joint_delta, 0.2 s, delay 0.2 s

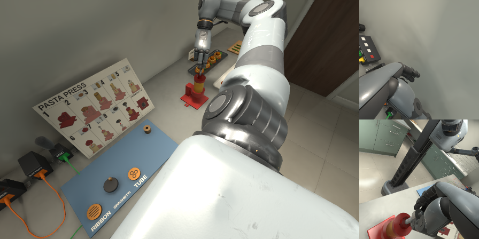R joints 35 97 -64 44 -46 110 23, 344 -632 262, 1 1 -100, -37 93 1, 20, tips 17 28 123, 25 63 125, 6 66 124, -13 40 64. L joints -18 50 38 127 -88 47 -94, 475 281 495, 50 -87 4, -82 -45 36, 96, tips 17 13 122, 29 -106 123, 6 -107 125, -18 -107 121. Torso joints 758. Base. Head -56 55. Camera 90 -60 681, 32 -47 -82, -83 -56 0

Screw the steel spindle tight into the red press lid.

R419550506556647410637485t501510497i500494498m500494498r500500495 L499499501500501500499500 B500500500 E501500
